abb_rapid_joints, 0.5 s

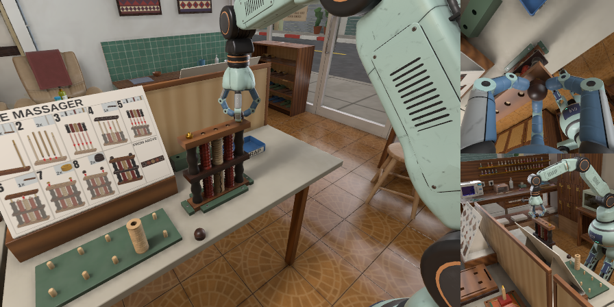R joints 9 27 73 1 73 151, 550 -86 1079, -1 0 -100, -94 -33 1, 30, tips 0 -22 132, 20 12 132, -20 11 132. Torso joints 268. Base. Camera 31 322 1360, 69 -50 -53, -59 -80 -2
MoveAbsJ [9.1,26.6,73.0,1.5,72.7,151.1], vmax, fine, tool0;
g_MoveTo 29.5;
Set_thumb [0.0,-22.2,132.0];
Set_index [19.9,11.9,132.4];
Set_middle [-19.8,11.4,132.2];
Set_torso [268.4];
Set_base [0.0,0.0,0.0];

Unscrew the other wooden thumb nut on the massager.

MoveAbsJ [9.1,26.4,73.3,1.5,72.4,161.7], vmax, fine, tool0;
g_MoveTo 11.2;
Set_thumb [0.0,-18.0,129.5];
Set_index [11.5,6.8,127.7];
Set_middle [-11.3,6.7,127.5];
Set_base [0.3,0.0,0.0];
